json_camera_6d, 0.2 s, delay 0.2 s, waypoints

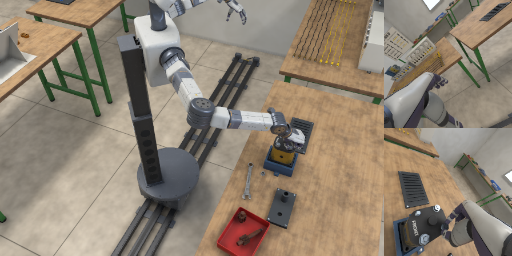R 448 85 1537, 3 69 72, 97 -19 14, 3, tips 15 34 124, 16 60 125, 7 44 66, -10 40 58, -21 40 52. L 290 -708 2244, 3 68 73, -92 -27 29, 96, tips 15 10 123, 21 -103 125, 4 -104 126, -13 -104 122, -29 -103 103. Base. Camera 1372, -3 -69 -73
{"right": {"position": [0.448, 0.085, 1.537], "rotation": [-0.234, -0.700, 0.674, 0.972, -0.187, 0.143], "gripper": 0.003, "thumb": [0.015, 0.034, 0.124], "index": [0.016, 0.060, 0.125], "middle": [0.007, 0.044, 0.066], "ring": [-0.010, 0.040, 0.058], "little": [-0.021, 0.040, 0.052]}, "left": {"position": [0.290, -0.708, 2.244], "rotation": [-0.393, 0.679, -0.620, -0.919, -0.265, 0.292], "gripper": 0.096, "thumb": [0.015, 0.010, 0.123], "index": [0.021, -0.103, 0.125], "middle": [0.004, -0.104, 0.126], "ring": [-0.013, -0.104, 0.122], "little": [-0.029, -0.103, 0.103]}, "base": [0.000, 0.000, 0.000]}

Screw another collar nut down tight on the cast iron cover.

{"right": {"position": [0.446, 0.085, 1.537], "rotation": [0.342, -0.686, 0.642, 0.939, 0.229, -0.255], "gripper": 0.000, "thumb": [0.017, 0.046, 0.120], "index": [0.018, 0.047, 0.120], "middle": [0.007, 0.045, 0.063], "ring": [-0.010, 0.041, 0.057], "little": [-0.021, 0.041, 0.052]}, "left": {"position": [0.290, -0.708, 2.243], "rotation": [-0.393, 0.676, -0.624, -0.919, -0.273, 0.284], "gripper": 0.096, "thumb": [0.015, 0.011, 0.124], "index": [0.022, -0.103, 0.126], "middle": [0.004, -0.105, 0.126], "ring": [-0.013, -0.104, 0.122], "little": [-0.028, -0.103, 0.103]}, "base": [0.000, 0.000, -0.001]}
